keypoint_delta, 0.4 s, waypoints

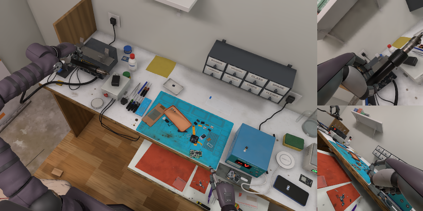R 321 1120 304, -3 81 58, -5 -58 81, 0, tips 35 89 106, 29 117 140, 6 32 67, -9 29 61, -21 30 56. L -364 929 852, 8 96 25, -49 26 -83, 23, tips 17 -22 139, 21 -61 141, 4 -60 141, -12 -58 134, -27 -56 121. Camera 1932, 5 84 54, 100 -6 0

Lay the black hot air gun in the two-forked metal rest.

Rt500500500m500500500r500500500l500500501 L471494590519489542505489515t498472491i498519493m499509496r500500500
